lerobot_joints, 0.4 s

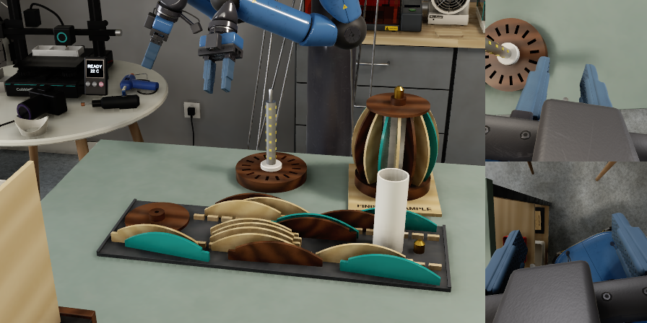R joints -41 -2 123 -22 -106 51, 407 -39 1029, 40 -13 -91, -32 -95 0, 94. L joints -10 -26 141 -36 -98 41, 322 307 1048, 30 55 -78, 71 -68 -20, 36. Torso joints 802. Base. Camera 755 1780 1593, -28 -85 -43, -94 33 -2
{"right_j1.pos": -41.0, "right_j2.pos": -2.4, "right_j3.pos": 122.8, "right_j4.pos": -22.3, "right_j5.pos": -105.8, "right_j6.pos": 50.6, "right_grip.pos": 100, "left_j1.pos": -9.8, "left_j2.pos": -26.1, "left_j3.pos": 140.8, "left_j4.pos": -36.5, "left_j5.pos": -98.3, "left_j6.pos": 41.4, "left_grip.pos": 38, "t1.pos": 802.5, "forward.pos": 0.0, "left.pos": 0.0, "turn_left.pos": 0.0}

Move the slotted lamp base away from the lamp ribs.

{"right_j1.pos": -41.0, "right_j2.pos": -2.4, "right_j3.pos": 122.8, "right_j4.pos": -22.3, "right_j5.pos": -105.8, "right_j6.pos": 50.6, "right_grip.pos": 100, "left_j1.pos": -12.3, "left_j2.pos": -31.6, "left_j3.pos": 142.0, "left_j4.pos": -49.9, "left_j5.pos": -96.1, "left_j6.pos": 55.5, "left_grip.pos": 38, "t1.pos": 802.5, "forward.pos": -0.2, "left.pos": 0.0, "turn_left.pos": 0.0}
